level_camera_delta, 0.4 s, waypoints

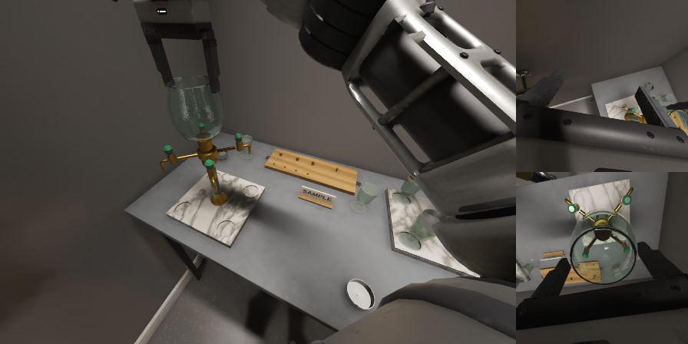R -138 106 382, 0 100 0, -93 0 36, 104. L -369 -37 242, -43 71 56, 80 0 61, 110. Base. Head -20 43. Camera 509, 0 68 73, 100 0 0

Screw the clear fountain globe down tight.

R500500500500399501500 L500500500 B500500500
